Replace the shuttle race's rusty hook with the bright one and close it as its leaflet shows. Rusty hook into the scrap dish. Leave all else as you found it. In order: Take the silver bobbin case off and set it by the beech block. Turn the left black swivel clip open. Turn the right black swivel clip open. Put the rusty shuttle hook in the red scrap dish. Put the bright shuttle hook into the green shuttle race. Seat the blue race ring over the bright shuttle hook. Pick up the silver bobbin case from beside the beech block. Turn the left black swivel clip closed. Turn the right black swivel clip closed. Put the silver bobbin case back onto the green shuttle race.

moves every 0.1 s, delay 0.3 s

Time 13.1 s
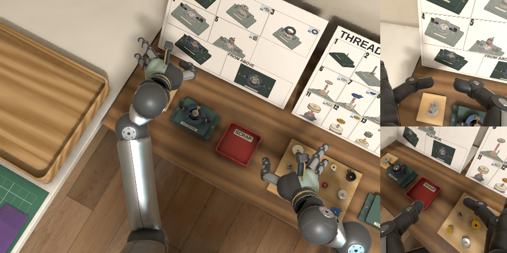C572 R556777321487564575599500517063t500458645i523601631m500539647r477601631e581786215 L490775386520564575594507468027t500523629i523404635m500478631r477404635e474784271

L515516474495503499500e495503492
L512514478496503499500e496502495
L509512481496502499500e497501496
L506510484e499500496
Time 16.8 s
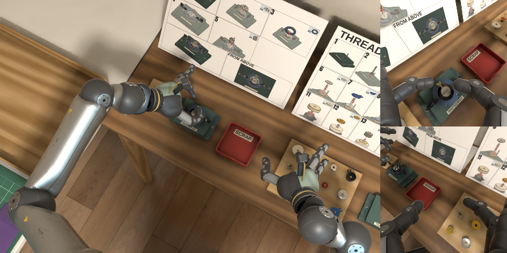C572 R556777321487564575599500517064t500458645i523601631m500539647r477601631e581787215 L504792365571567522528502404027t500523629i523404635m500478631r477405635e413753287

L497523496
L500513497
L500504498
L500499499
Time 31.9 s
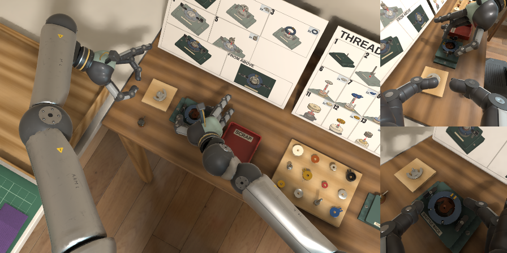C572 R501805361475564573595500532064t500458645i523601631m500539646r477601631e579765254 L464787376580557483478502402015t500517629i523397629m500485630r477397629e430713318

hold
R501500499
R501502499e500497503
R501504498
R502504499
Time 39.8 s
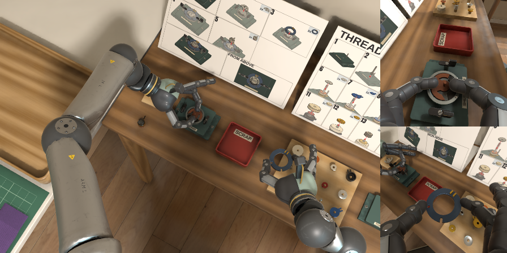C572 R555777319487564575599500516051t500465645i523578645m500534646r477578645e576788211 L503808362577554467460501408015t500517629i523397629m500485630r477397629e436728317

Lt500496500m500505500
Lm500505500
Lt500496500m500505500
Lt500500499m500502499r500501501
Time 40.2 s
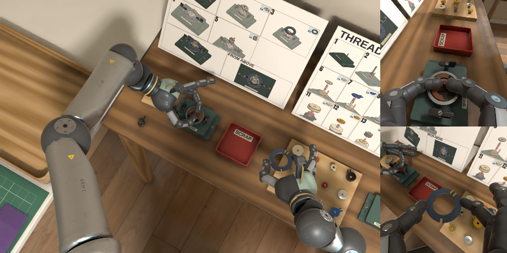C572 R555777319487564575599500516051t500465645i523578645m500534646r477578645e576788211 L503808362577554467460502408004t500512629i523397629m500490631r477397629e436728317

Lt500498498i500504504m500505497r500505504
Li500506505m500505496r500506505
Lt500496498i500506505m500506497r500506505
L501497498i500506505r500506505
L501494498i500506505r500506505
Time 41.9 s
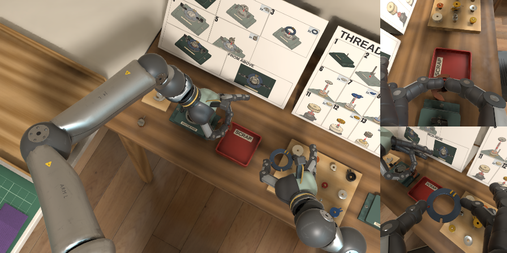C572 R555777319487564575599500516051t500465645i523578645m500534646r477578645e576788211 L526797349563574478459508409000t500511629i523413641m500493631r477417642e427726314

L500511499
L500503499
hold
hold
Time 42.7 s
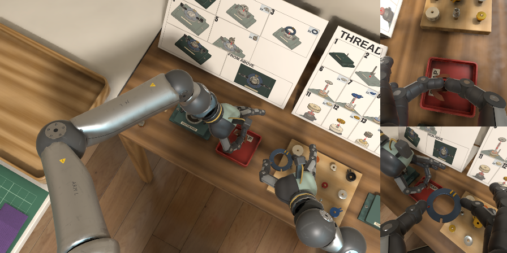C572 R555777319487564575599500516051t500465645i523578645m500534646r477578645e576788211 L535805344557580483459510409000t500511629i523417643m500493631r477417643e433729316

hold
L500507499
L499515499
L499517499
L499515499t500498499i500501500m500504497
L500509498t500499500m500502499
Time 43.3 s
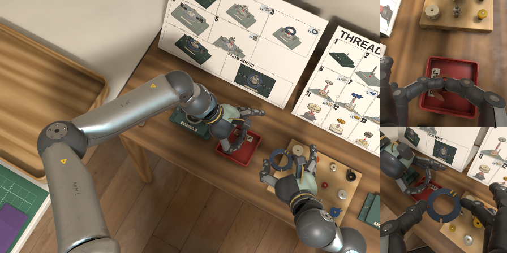C572 R555777319487564575599500516051t500465645i523578645m500534646r477578645e576788211 L535808344557580483459510409000t500511629i523417643m500493631r477417643e433730316

L500503498t500501500i500499500m500499500
Li500499500
L500499499t500501500m500499500
L500497499t500501500
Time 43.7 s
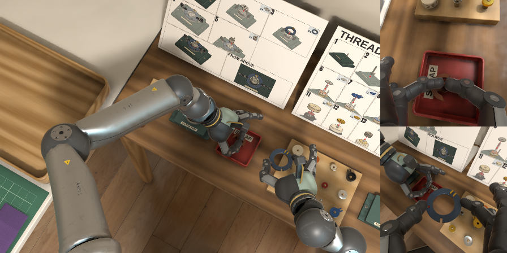C572 R555777319487564575599500516051t500465645i523578645m500534646r477578645e576788211 L535813344557580483459510409000t500511629i523418643m500493631r477417643e434733315

Lt500504500m500497500
Lt500506499i500494496m500494499r500493496
Lt500504500i500488492r500488492
Lt500502500i500487491r500485490
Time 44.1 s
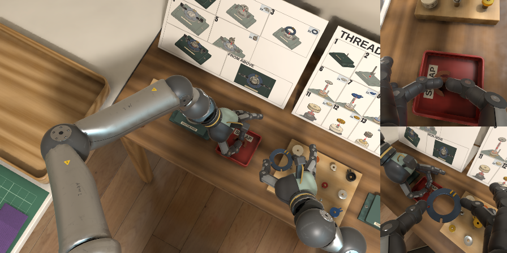C572 R555777319487564575599500516051t500465645i523578645m500534646r477578645e576788211 L534813344557580483459510409003t500512629i523417643m500491631r477417643e434733315

Li500488491r500487491
L501497499t500501500i500491493m500499500
L501487499m500498500r500496496
L500475499501499500500t500501500r500498498
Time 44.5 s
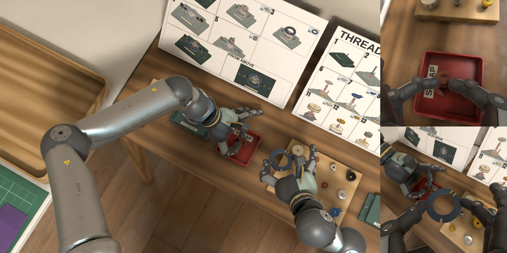C572 R555777319487564575599500516051t500465645i523578645m500534646r477578645e576788211 L534813344557580483459510409013t500516629i523405635m500486630r477405635e434733315

L498463500501498501500i500498499
L493457503501497502500e492479504
L481466512501490506500
L469479520502483510500r500496496
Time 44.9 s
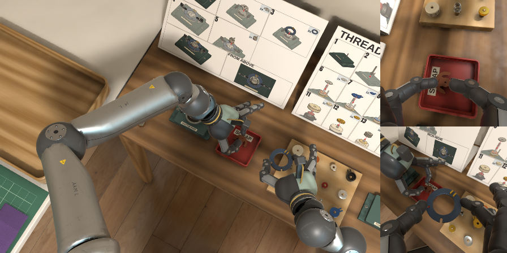C572 R555777319487564575599500516051t500465645i523578645m500534646r477578645e576788211 L534806344557581485460511409015t500517629i523398630m500484630r477400632e433731315

L461489525502479513500
L458496527502478514500i500498498
L458499527500478514500r500497498
L458499527499478514500
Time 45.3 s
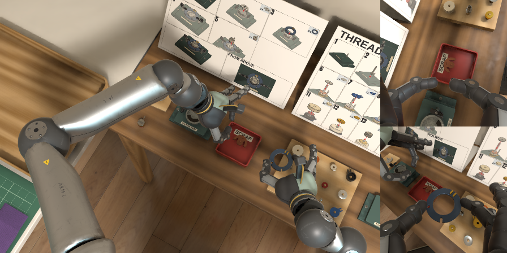C572 R555777319487564575599500516051t500465645i523578645m500534646r477578645e576788211 L524793351549587497477510403016t500517629i523399631m500484630r477400632e426722315

L458499527498477515500r500497497e506490505
L458499527497478515500r500499499e510488507
L458499528496478514500e515483510
L459501526495478513500e519477512
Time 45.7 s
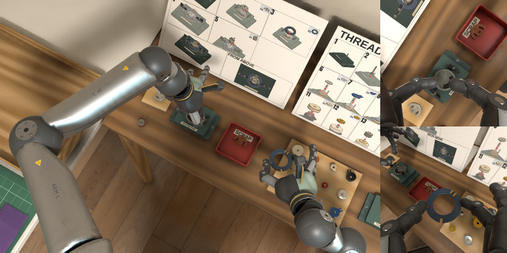C572 R555777319487564575599500516051t500465645i523578645m500534646r477578645e576788211 L504793364529595509509507401016t500517629i523399631m500484630r477398630e424718314

L462506524495479513500e524481512
L468512521495483511500e528492512
Re500500501 L480521512497490507500
L490528505499495503500
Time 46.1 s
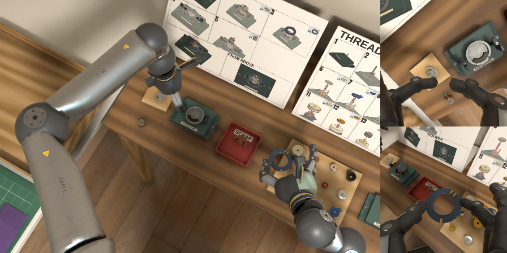C572 R555777319487564575599500516051t500465645i523578645m500534646r477578645e575788211 L484794376506599508541505409016t500517629i523399631m500484630r477398629e429711318

L497528500
L500523499
L501512498
L501503498
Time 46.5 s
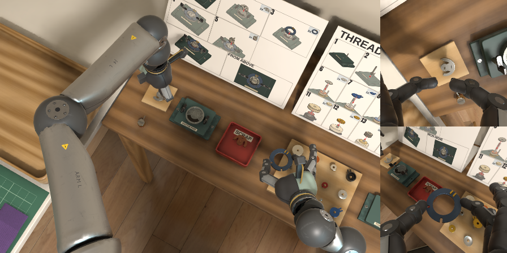C572 R555777319487564575599500516051t500465645i523578645m500534646r477578645e575788211 L476804381497600504553505415016t500517629i523399631m500484630r477398629e437711322

hold
hold
L501500498
L500502498
L500504499
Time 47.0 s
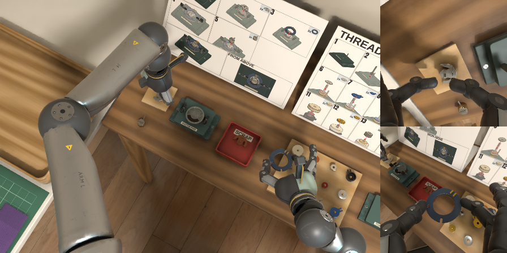C572 R555777319487564575599500516051t500465645i523578645m500534646r477578645e575788211 L476809381497600504553505415016t500517629i523399631m500484630r477398629e438714322

L500505499
L500505498
L500504498
L500504498
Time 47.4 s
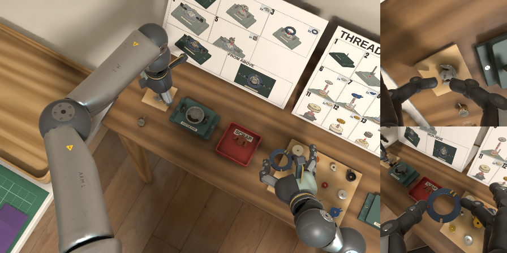C572 R555777319487564575599500516051t500465645i523578645m500534646r477578645e575788211 L476811381497600504553505415016t500517629i523399631m500484630r477398629e438715321

L500503498
L500502499
L500501499
L500502499
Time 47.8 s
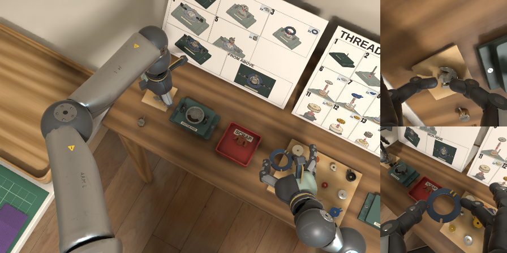C572 R555777319487564575599500516051t500465645i523578645m500534646r477578645e575788211 L476813381497600504553505415016t500517629i523399631m500484630r477398629e439716321

L500502499
L500498498
L500498498
hold
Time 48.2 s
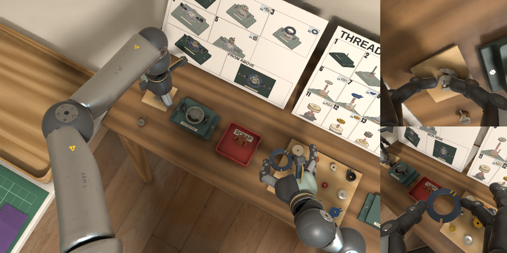C572 R555777319487564575599500516051t500465645i523578645m500534646r477578645e575788211 L476815381497600504553505415015t500517628i523399631m500484630r477398629e439717321

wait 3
L500498499i500498498m500501500
L500497499t500496500m500504500
Lm500505500
Lt500496500m500505500
Lt500496500m500505500
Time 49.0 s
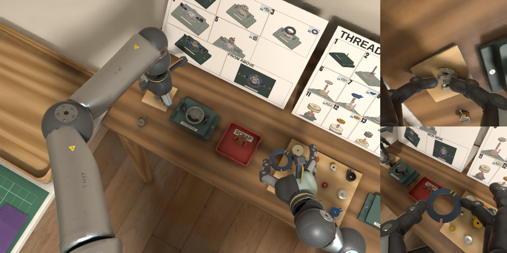C572 R555777319487564575599500516051t500465645i523578645m500534646r477578645e575788211 L476814381497600504553505415016t500517629i523399631m500484630r477398629e439717321

Lm500505500
Lt500497500m500505500
Lt500496500m500505500
Lt500501500m500501500
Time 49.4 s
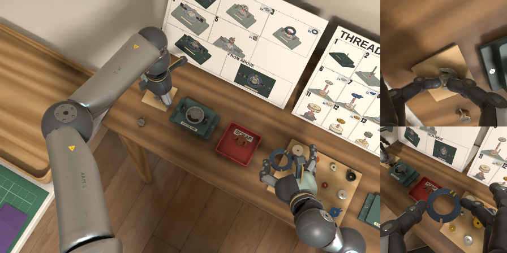C572 R555777319487564575599500516051t500465645i523578645m500534646r477578645e575788211 L476814381497600504553505415006t500513629i523400631m500489631r477398629e439717321

Lt500499499i500499499m500503498r500502502
Lt500498498i500502502m500505496r500506505
L501497499i500505504
L501494499t500497498i500506504r500506505
L501490498i500505504r500506505
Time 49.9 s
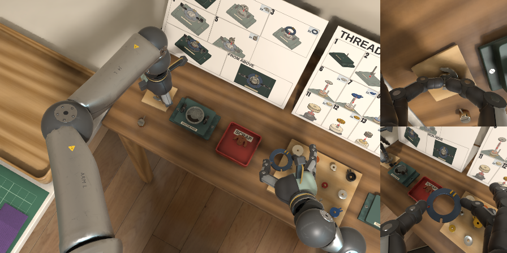C572 R555777319487564575599500516051t500465645i523578645m500534646r477578645e575788211 L476814381497600504553505415001t500512629i523400631m500493631r477398630e439716321

L500487498i500506504r500507505
L500490498i500507504r500504503
Li500504502
Li500504502r500502501
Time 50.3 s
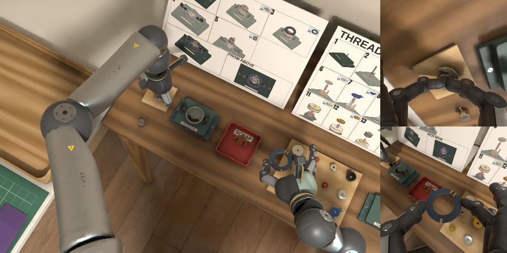C572 R555777319487564575599500516051t500465645i523578645m500534646r477578645e575788211 L476812381497600504553505415000t500511628i523406636m500493630r477405635e438716321

Li500506503r500502501
L500497499
L500486499m500504498r500503502
L501474498500502500500
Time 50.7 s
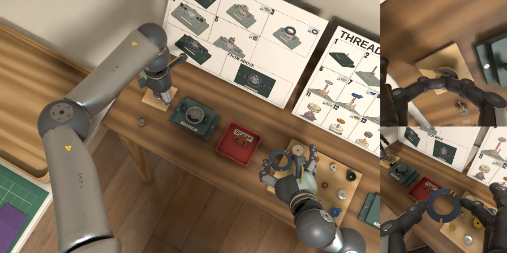C572 R555777319487564575599500516051t500465645i523578645m500534646r477578645e575788211 L476810381497600504553505415000t500511628i523412640m500493630r477409639e438715321

L503466497500511500500e497482501
L505467495500521500500e497475501
L508477494500530500500e499473500
Re499500502 L508491493500536500500e502477501
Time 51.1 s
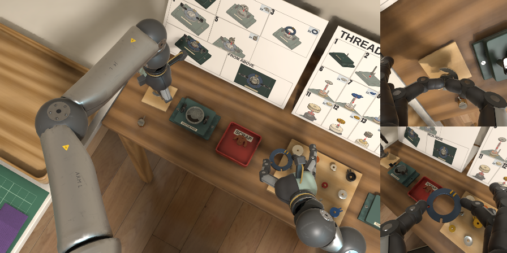C572 R555777319487564575599500516051t500465645i523578645m500534646r477578645e575788211 L476804381497600504552505415000t500511628i523418643m500493630r477412641e437712321

L507498494500538500500e502486501
Re503499501 L508499494500539500500e502493500
L509500493500538500500e502496501
L508499492500538499500e501496500
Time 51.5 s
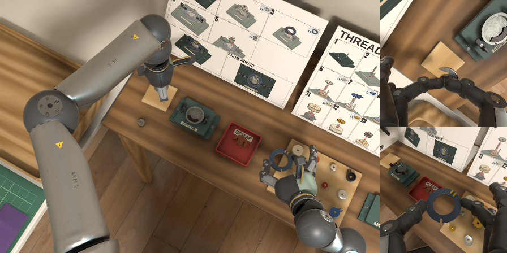C572 R555777319487564575599500516051t500465645i523578645m500534646r477578645e575788211 L479795379499600505512505401000t500511628i523418643m500493630r477413641e435702321

L508498492500538499500e502495500
Re500500502 L508498493500538500500
L509498493500538500500
L509499493500538500500
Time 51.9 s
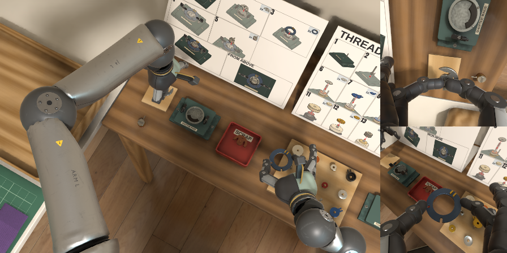C572 R555777319487564575599500516051t500465645i523578645m500534646r477578645e576788211 L482795377503600505454505411000t500511628i523418643m500493630r477413641e435699321

L509499493500538500500
L508498493500539500500
L507499492499538500500
L508499493500538500500
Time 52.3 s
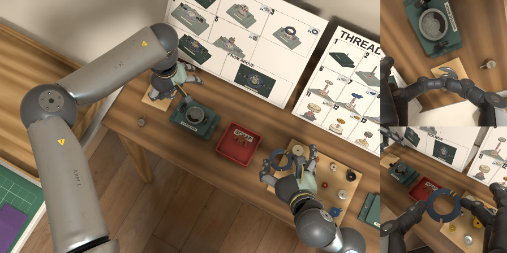C572 R555777319487564575599500516051t500465645i523578645m500534646r477578645e575788211 L486795374505600502413505451000t500511628i523418643m500493630r477413641e436696321

L509498493500539500500
L508498493500539500500
L508499493500538500500
L508499493500538500500
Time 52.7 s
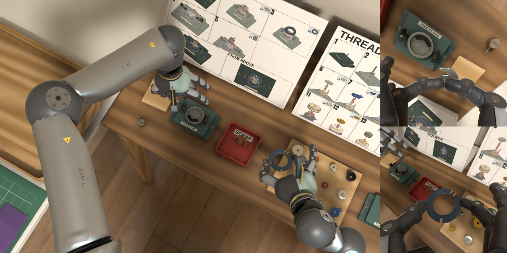C572 R555777319487564575599500516051t500465645i523578645m500534646r477578645e575788211 L489795372505600499400505508000t500511628i523418643m500493630r477413641e439694322

L508499493500538500500
L508499492500539500500e509498502
L508498492500538500500
L508499493500537500500e510499502
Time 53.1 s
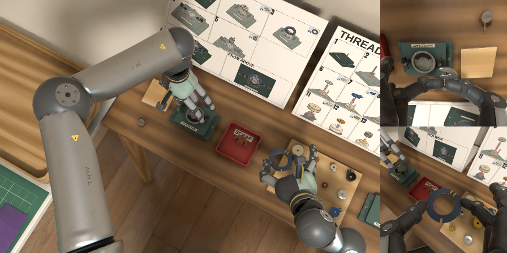C572 R555777319487564575599500516051t500465645i523578645m500534646r477578645e575788211 L493795369503600496422505562000t500511628i523418643m500493630r477413641e443692323

L508499493500539500500e509501502
L507499493500539500500
L508498493500538500500
L509498493501539500500
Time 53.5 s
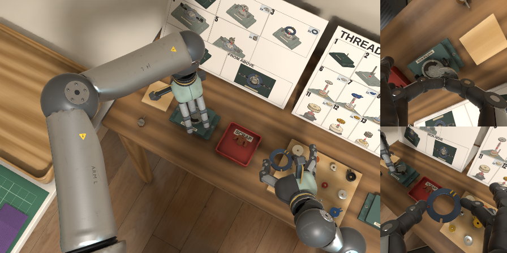C572 R555777319487564575599500516051t500465645i523578645m500534646r477578645e575788211 L496795367501600495469505595000t500511628i523418643m500493630r477413641e447690324

L508499493501538500500e505501501
L507502493500536500500e506506502
L504512495500527500500e506508502
L504520497500517500500e507515503
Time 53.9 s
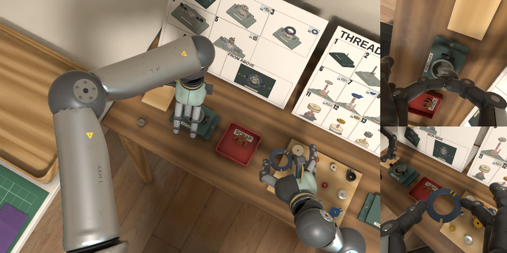C572 R555777319487564575599500516051t500465645i523578645m500534646r477578645e575788211 L499795364497600496528505596000t500511628i523418643m500493630r477413641e450688324

L502522497500508500500e505521503
L501519498
L500511498
L500503499
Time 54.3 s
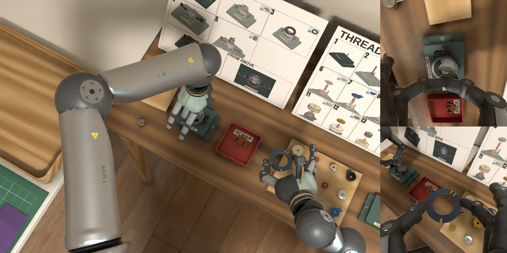C572 R555777319487564575599500516051t500465645i523578645m500534646r477578645e575788211 L502800362496600497565505576000t500511628i523418643m500493630r477413641e452693325

hold
hold
L498500498500502500500
L497502497500503500500
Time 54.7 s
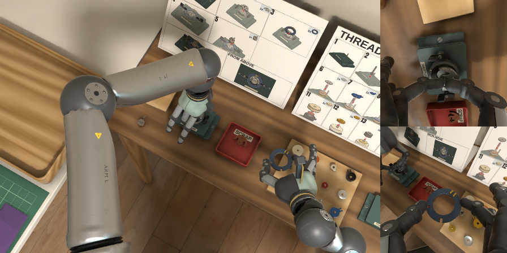C572 R555777319487564575599500516051t500465645i523578645m500534646r477578645e575788211 L502806362496600497566505575000t500511628i523418643m500493630r477413641e453697326

L498502498
L499502498
L501501499
L502500499
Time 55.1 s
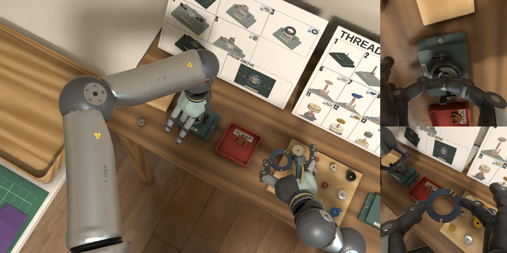C572 R555777319487564575599500516051t500465645i523578645m500534646r477578645e575788211 L501807362496600497568505573000t500511628i523418643m500493630r477413641e452697326

L503500498
L504499498
L503499500
L502500500
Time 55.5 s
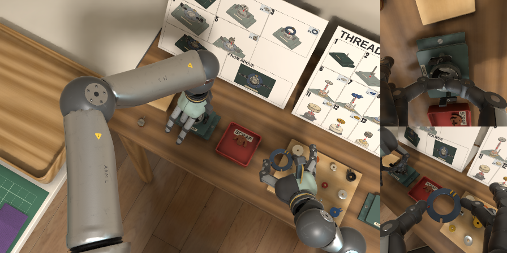C572 R555777319487564575599500516051t500465645i523578645m500534646r477578645e575788211 L501808362496600497568505573000t500511628i523418643m500493630r477413641e452698326

hold
L500500499
hold
L500500499t500498499m500504498
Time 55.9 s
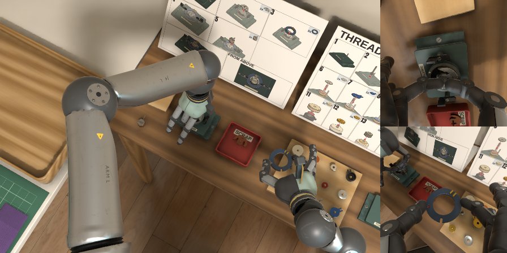C572 R555777319487564575599500516051t500465645i523578645m500534646r477578645e575788211 L502808362496600497568505573000t500511628i523418643m500493630r477413641e453698326

L500499499t500499500m500501500
Lt500501500m500499500
hold
L500498499t500501500
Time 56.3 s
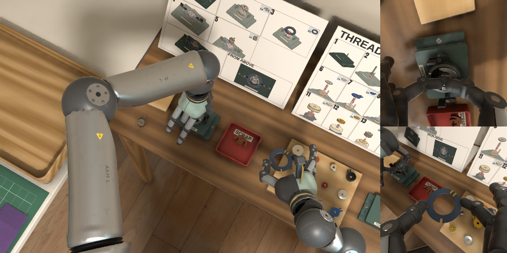C572 R555777319487564575599500516051t500465645i523578645m500534646r477578645e575788211 L501809362496600497568505573000t500511628i523418643m500493630r477413641e453698326

Lt500502500m500499500
Lt500504500m500497500
Lt500504500m500495500
Li500499499r500499499
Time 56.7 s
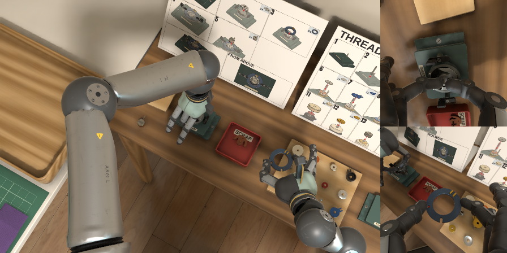C572 R555777319487564575599500516051t500465645i523578645m500534646r477578645e575788211 L501808362496600497568505573003t500512628i523418643m500492630r477413641e453698326

Lt500501500i500490494m500497500r500492494
Li500487492m500498500r500489493
L501497498t500501500i500488493r500488491
L501487498t500504501i500491494m500495500r500491493
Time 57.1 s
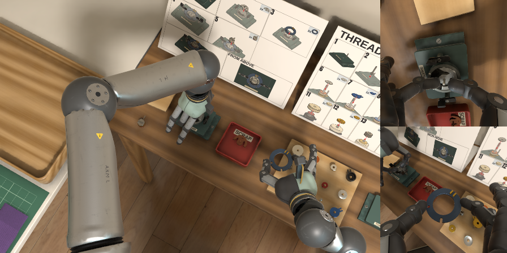C572 R555777319487564575599500516051t500465645i523578645m500534646r477578645e575788211 L501808362496600497568505573011t500516628i523417642m500487631r477413641e453698326

L500476499500499500500t500508501i500492494m500492500r500494495
L498468499500492500500t500509500i500494495m500491500
L496465498500483500500t500507500r500498498
L493477498499472500500
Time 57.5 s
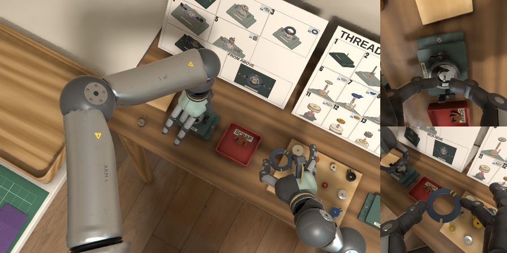C572 R555777319487564575599500516051t500465645i523578645m500534646r477578645e575788211 L502805362496600497568505573015t500517629i523403634m500484631r477400632e453697326

L491491498499462500500i500499499
L490499498500458500500
L490500498500459501500
L490499497499459500500e488505497
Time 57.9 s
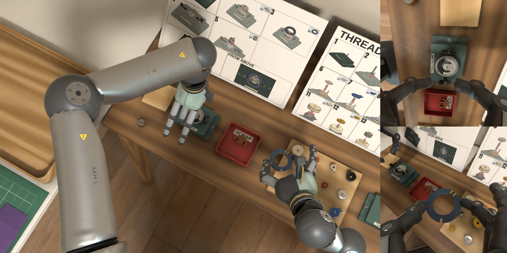C572 R555777319487564576599500516051t500465645i523578645m500534646r477578645e575788211 L499794362497600496541505591030t500525629i523398630m500476631r477398629e447692324

Re501500501 L490498497500458500500e489500497
L490498498500458500500e490499497
R499499500e511498502 L491499498500459500500e488501496
R491502507500499500500e526497510 L490500498500458500500
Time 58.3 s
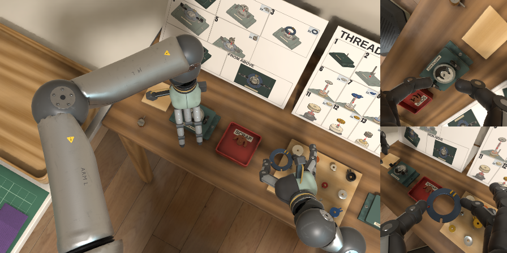C572 R555777319487564575599500516051t500465645i523578645m500534646r477578645e574788212 L495794361501600495478505597031t500526629i523398629m500476631r477398629e441695323

R480505515 L490499498500458500500
R471509523500498499500 L490499498500458500500
R464512528499497499500 L490499498500459500500
R461512530499497500500 L489499498500459500500
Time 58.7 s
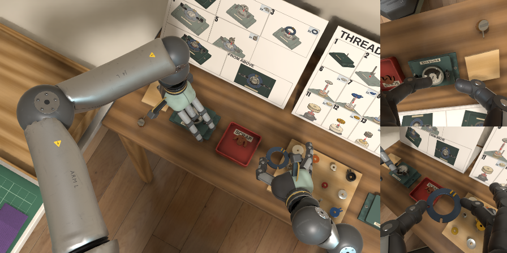C572 R552777322487564575599500517051t500465645i523578645m500534646r477578645e581787213 L490794361504600496424505565032t500526629i523398629m500476631r477398629e435696321

R458511531500497500500e506478543 L489498498500458500500
R458511531500496499500e498478542 L489498498498458500500e493497496
R459511531500496500500e486480538 L489499497495460499500e494495497
R458510532500496500500e478481536 L488498497492460496500e491501495
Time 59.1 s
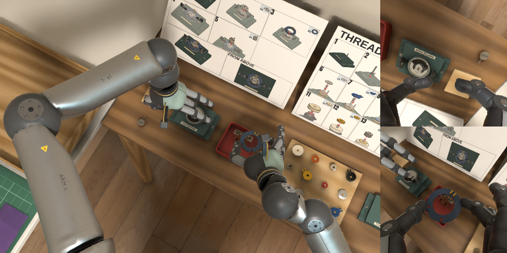C572 R535783335484566574598500521051t500465645i523578645m500534646r477578645e597779229 L486794361506600499400506507032t500526629i523398629m500476631r477398629e428699318

R459510531500497500500e473481533 L485499497490461494500e485507492
R459511530500497500500e470481530 L484499498488462491500e480509488
R461514528500497500500e469481526 L483499498488462487500e473511483
R473518519500498500500 L484499497491463485500
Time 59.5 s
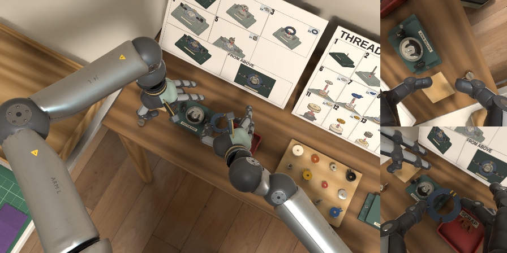C572 R517788349481567572597499526051t500465645i523578645m500534646r477578645e592770246 L480794360511599495415507447032t500526629i523398629m500476631r477398629e423699315

R485522509501498500500 L483498497493463484500
R494523502 L483498497495463482500
R498520499 L484499497498462482500
R499511498 L484501497501464482500
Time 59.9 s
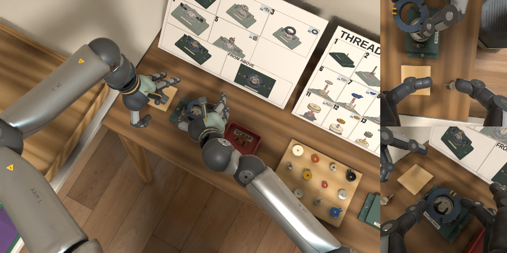C572 R502796360480567571596498529051t500465645i523578645m500534646r477578645e580762256 L473794359535593492460508409032t500526629i523398629m500476631r477398629e410703307

L485505497503466483500
R501499499 L489517497503475488500
L495528498503485493500
L499531499502493496500
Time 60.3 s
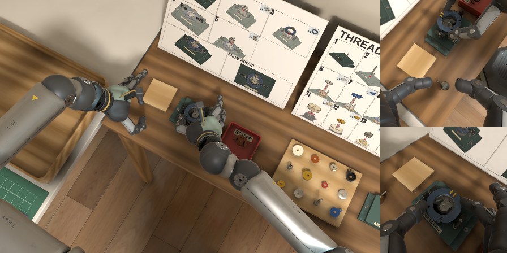C572 R501804360479567572595498530051t500465645i523578645m500534646r477578645e578763256 L467794359555582513510508401032t500526629i523398629m500476631r477398629e393706287

L500526499
L501514499
R500498498500500500500 L500503498
R500498498
